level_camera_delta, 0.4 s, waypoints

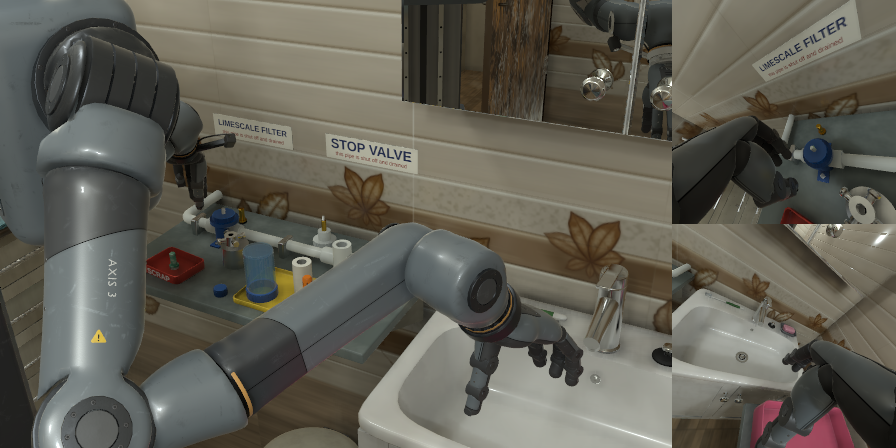R 173 604 716, 0 100 1, 82 0 57, 96, tips 17 -13 122, 29 106 123, 6 107 125, -18 107 121. L -303 699 1420, 0 100 0, 19 0 -98, 27, tips 16 -25 123, 25 -68 125, 6 -68 124, -13 -40 66. Base. Camera 819, -2 48 88, 100 5 0

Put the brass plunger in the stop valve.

R500500500 L547506576500482501501t500500501i500499499m500500500r500500500 B500500500
